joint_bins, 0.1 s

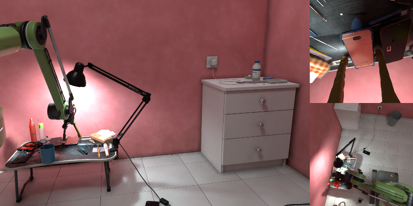R joints -77 82 151 5 68 -14, 225 894 275, 0 38 -92, -100 1 1, 85. Torso joints 18. Camera 491 -724 859, 18 96 -23, 98 -18 -2

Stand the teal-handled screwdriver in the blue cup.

128 126 129 128 128 127 120 128
